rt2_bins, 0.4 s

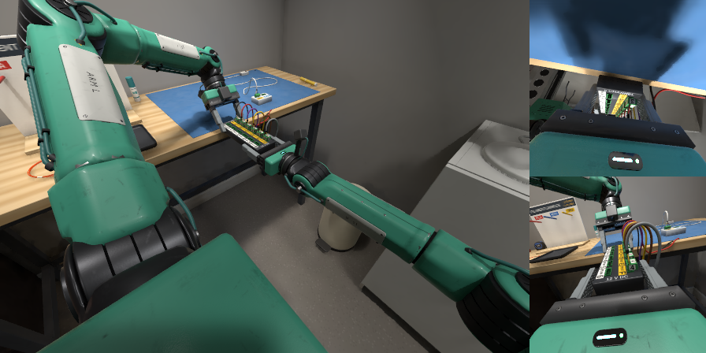R 440 498 863, -1 100 2, 100 1 -1, 80. L 440 632 869, 0 -60 -80, 100 1 0, 70. Camera 108 68 1210, 48 57 -66, 77 -64 0

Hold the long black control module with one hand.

0 128 128 128 129 127 128 153 128 128 128 128 128 128 117
